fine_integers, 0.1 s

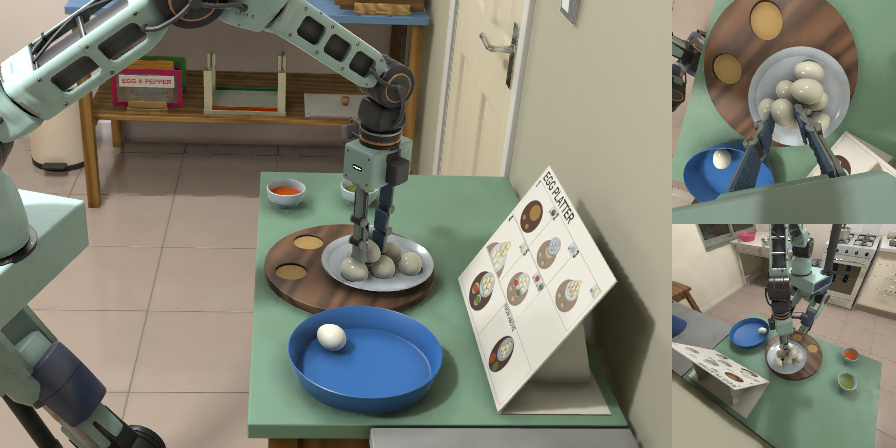R 505 338 78, -2 1 -100, 47 88 0, 36. Camera 764 -946 819, -21 85 -48, 96 26 5
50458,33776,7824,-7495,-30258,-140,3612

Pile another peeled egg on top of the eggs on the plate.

50487,33772,7849,-7376,-30335,-23,4026
